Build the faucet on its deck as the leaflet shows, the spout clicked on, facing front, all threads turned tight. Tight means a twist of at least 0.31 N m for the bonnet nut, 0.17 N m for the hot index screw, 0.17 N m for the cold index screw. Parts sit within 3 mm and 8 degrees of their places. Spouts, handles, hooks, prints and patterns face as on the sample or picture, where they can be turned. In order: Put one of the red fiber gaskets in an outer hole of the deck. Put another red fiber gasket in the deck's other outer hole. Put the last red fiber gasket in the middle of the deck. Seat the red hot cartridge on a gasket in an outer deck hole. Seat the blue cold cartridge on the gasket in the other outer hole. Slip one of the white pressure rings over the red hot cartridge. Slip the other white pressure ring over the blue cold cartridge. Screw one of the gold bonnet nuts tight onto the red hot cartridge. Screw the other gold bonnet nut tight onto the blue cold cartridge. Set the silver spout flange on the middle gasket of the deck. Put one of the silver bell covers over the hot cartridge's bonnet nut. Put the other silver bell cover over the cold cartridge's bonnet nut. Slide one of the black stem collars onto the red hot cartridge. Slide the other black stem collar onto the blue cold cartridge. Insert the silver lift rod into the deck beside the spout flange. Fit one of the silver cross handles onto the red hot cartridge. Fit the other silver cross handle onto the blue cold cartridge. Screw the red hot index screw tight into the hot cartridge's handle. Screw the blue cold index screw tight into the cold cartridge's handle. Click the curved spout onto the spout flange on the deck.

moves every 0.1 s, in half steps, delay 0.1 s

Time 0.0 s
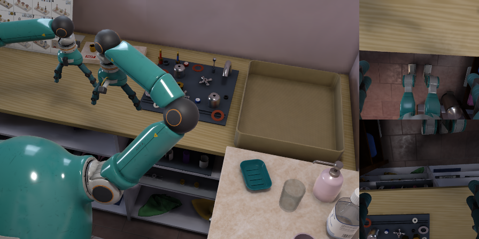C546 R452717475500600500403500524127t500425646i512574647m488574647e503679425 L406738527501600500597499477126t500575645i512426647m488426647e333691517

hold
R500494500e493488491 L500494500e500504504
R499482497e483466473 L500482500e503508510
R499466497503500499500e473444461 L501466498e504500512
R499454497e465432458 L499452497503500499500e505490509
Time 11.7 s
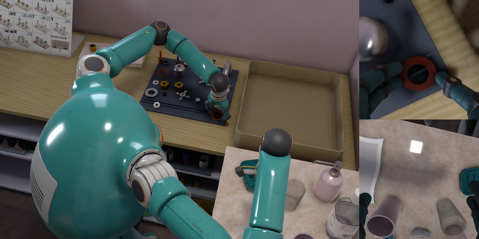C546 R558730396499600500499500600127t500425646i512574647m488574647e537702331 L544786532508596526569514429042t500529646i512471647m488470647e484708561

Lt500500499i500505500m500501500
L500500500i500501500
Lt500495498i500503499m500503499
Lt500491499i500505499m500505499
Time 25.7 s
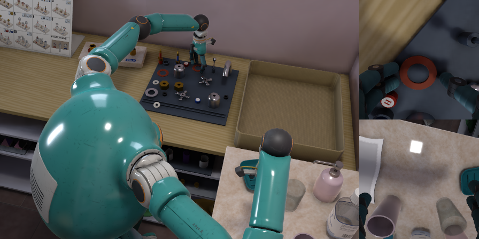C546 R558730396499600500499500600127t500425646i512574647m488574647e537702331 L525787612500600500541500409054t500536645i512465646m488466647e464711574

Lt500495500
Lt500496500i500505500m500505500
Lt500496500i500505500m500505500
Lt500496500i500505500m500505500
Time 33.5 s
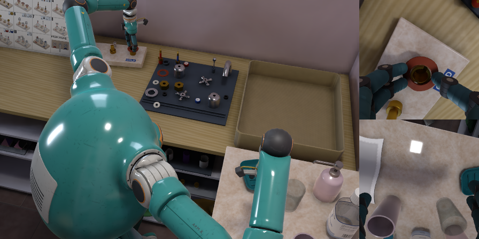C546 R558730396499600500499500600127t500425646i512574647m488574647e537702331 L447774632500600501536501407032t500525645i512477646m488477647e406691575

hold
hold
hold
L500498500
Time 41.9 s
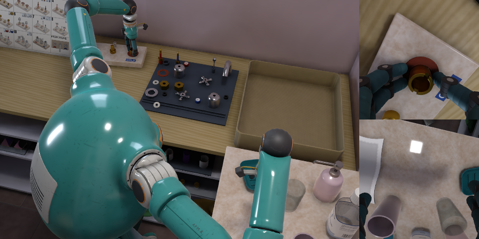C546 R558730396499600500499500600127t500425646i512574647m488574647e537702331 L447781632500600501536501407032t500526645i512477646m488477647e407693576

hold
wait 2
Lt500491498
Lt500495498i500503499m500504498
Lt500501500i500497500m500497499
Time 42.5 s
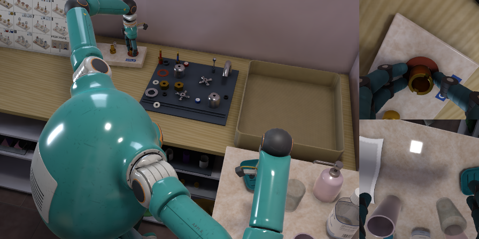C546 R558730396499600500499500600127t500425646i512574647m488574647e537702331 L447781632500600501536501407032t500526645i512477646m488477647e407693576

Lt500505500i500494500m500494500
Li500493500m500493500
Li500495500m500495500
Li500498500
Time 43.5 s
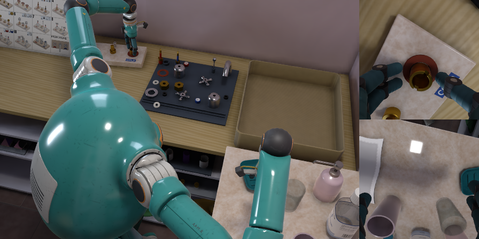C546 R558730396499600500499500600127t500425646i512574647m488574647e537702331 L447775631500600501536500407044t500531645i512470646m488470646e405691575

L534416475500498500500t500505500i500495500m500496500
L560432453500494500500m500495500
L582458436497490501500t500505500
L595484427497486501500
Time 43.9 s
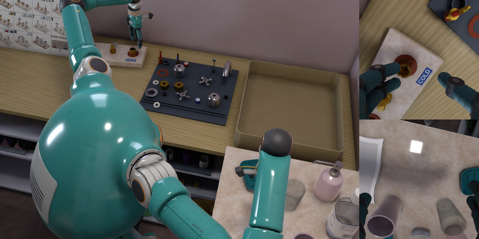C546 R558730396499600500499500600127t500425646i512574647m488574647e537702331 L459761622500600500540500408052t500535645i512466646m488466646e405688574

L598504425500484500500
L592528429500484500500
L583550435498482499500
L564572450498482499500
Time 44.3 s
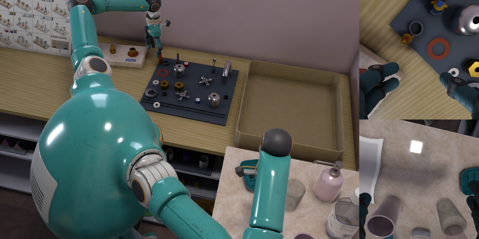C546 R558730396499600500499500600127t500425646i512574647m488574647e537702331 L477765608500600500549500413054t500536645i512465646m488465646e410691576

L541584469500482500500e539522510
L519574486500484500500e527520509
L507552494499488497500e513516505
L499530497
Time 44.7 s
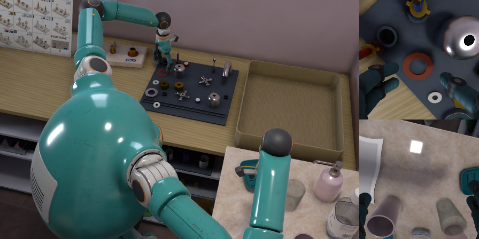C546 R558730396499600500499500600127t500425646i512574647m488574647e537702331 L485782602500600499560500420054t500536645i512465646m488465646e419697579

L500510500500498500500
hold
hold
L496510500
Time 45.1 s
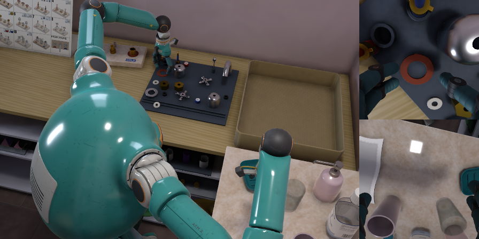C546 R558730396499600500499500600127t500425646i512574647m488574647e537702331 L485783602500600499561500421054t500536645i512465646m488465646e420698579

L494520500503502499500
L496518500
L498506499500500500500
L500500500
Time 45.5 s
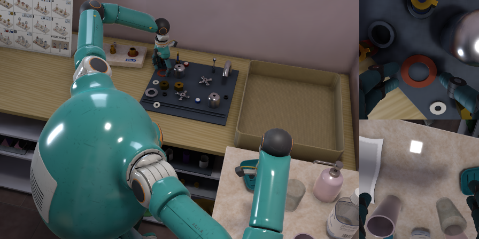C546 R558730396499600500499500600127t500425646i512574647m488574647e537702331 L484786602500600500560500420054t500536645i512465646m488465646e420698579

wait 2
L501502498
L501506498
L501508498
L502508501
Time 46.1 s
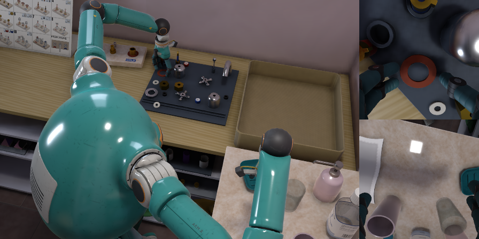C546 R558730396499600500499500600127t500425646i512574647m488574647e537702331 L484787602500600500560500420054t500536645i512465646m488465646e420699579

L500508500
L500500500
hold
hold
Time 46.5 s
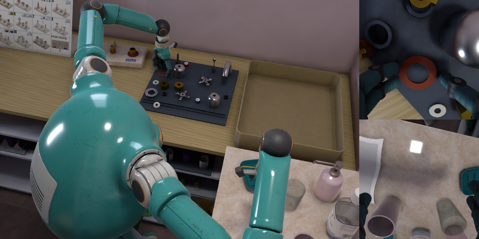C546 R558730396499600500499500600127t500425646i512574647m488574647e537702331 L484787602500600500560500420054t500536645i512465646m488465646e420699579

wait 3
Lt500496500i500504500m500504500
Lt500495500i500505500
Lm500505500
Lt500495500i500505500m500505500
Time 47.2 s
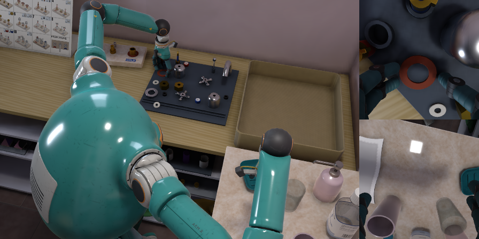C546 R558730396499600500499500600127t500425646i512574647m488574647e537702331 L484787602500600500560500420048t500533645i512468646m488467646e420699579

Lt500495500i500505500m500505500
Lm500504500
Lt500495500i500505500m500504500
Lt500495500m500504500
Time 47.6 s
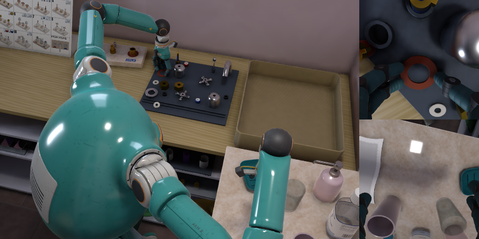C546 R558730396499600500499500600127t500425646i512574647m488574647e537702331 L484787602500600500560500420038t500528645i512473646m488472646e420699579

Li500505500m500505500
Lt500495500i500501500
Lt500495500i500499500m500505500
Lt500499500i500501500m500501500
Lt500496498i500504499m500504499
Lt500493497i500507498m500506498
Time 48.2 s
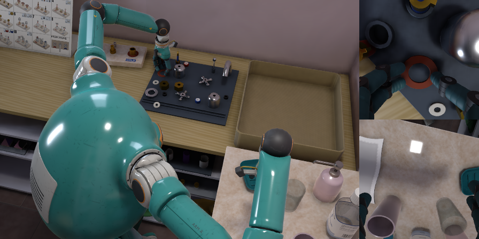C546 R558730396499600500499500600127t500425646i512574647m488574647e537702331 L484787602500600500560500420033t500524646i512474647m488474647e420699579

Lt500491497i500508498m500507498
hold
hold
L500500500
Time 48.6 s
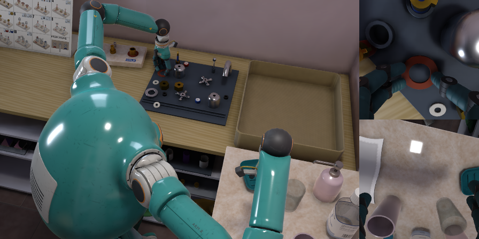C546 R558730396499600500499500600127t500425646i512574647m488574647e537702331 L484787602500600500560500420033t500525645i512474646m488475646e420699579

L500496500
L500492500
L500486500
L499476502
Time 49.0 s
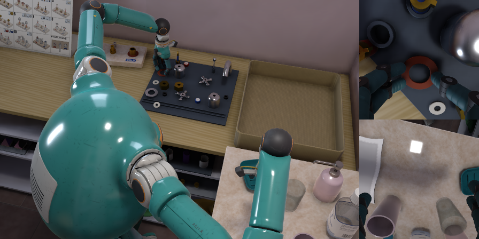C546 R558730396499600500499500600127t500425646i512574647m488574647e537702331 L484785602500600500560500420033t500525645i512474646m488475646e419698579

L495462502
L481438509500498500500
L462418519
L436420534500496500500
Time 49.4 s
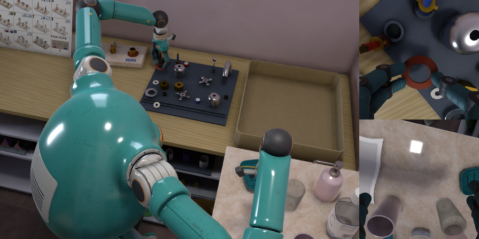C546 R558730396499600500499500600127t500425646i512574647m488574647e537702331 L480773604500600501561500421033t500525645i512474646m488475646e414693577

L415434543500494500500
L402454550498494499500
L396472554497494501500
L392486557499494502500
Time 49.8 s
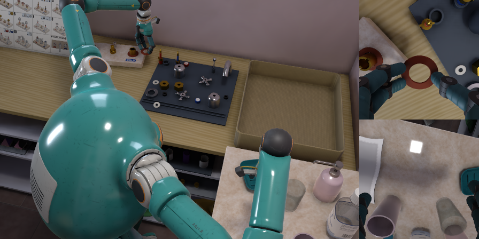C546 R558730396499600500499500600127t500425646i512574647m488574647e537702331 L459762615501600500565499424033t500525645i512474646m488475646e401686572

L390494557
L390498557500496500500
L393502556500494500500
L402512550500494500500
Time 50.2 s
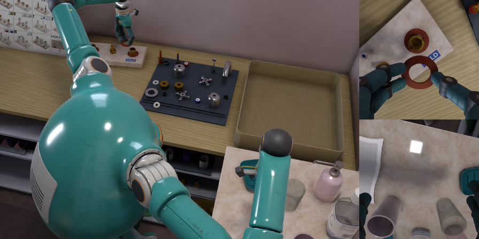C546 R558730396499600500499500600127t500425646i512574647m488574647e537702331 L435761627501600500567499426033t500525645i512474646m488475646e395683568

L415522543502494501500
L445532529
L473538513500496500500
L491526505
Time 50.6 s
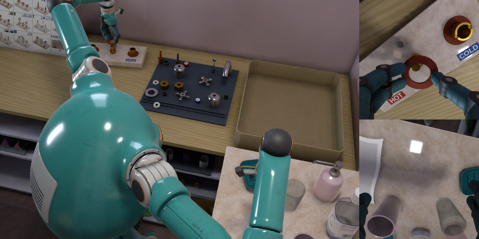C546 R558730396499600500499500600127t500425646i512574647m488574647e537702331 L422767633501600500570499429033t500525645i512474646m488475646e395684569

hold
hold
L501500498
L500504500
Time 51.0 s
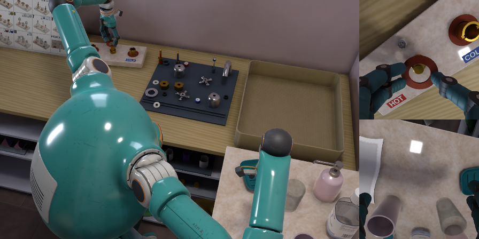C546 R558730396499600500499500600127t500425646i512574647m488574647e537702331 L422768634501600500570499429033t500525645i512474646m488475646e396685569

L500518500
L499532502
L499536502
L500532500
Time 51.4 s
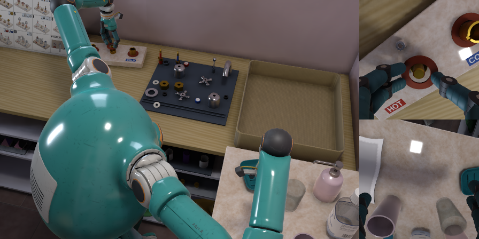C546 R558730396499600500499500600127t500425646i512574647m488574647e537702331 L422774634501600500570499429033t500525645i512474646m488475646e397686570

L500520500
hold
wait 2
L500500500
hold
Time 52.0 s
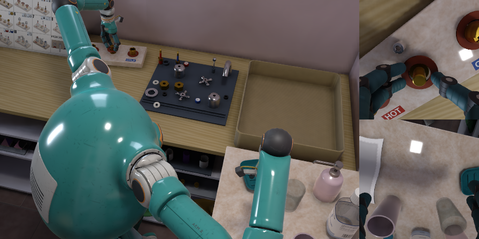C546 R558730396499600500499500600127t500425646i512574647m488574647e537702331 L422776634501600500570500429033t500525645i512474646m488475646e398687571

L500502500
L500506500
L500510500
L499510502
L500510500
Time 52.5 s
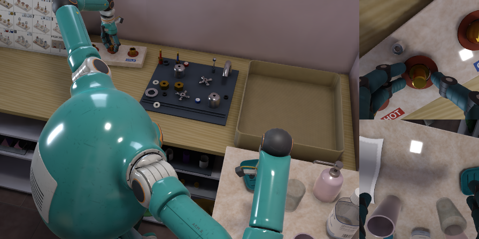C546 R558730396499600500499500600127t500425646i512574647m488574647e537702331 L422778634501600500570500429033t500525645i512474646m488475646e398688571

L500510500
L500510500
L500510500
L500512500
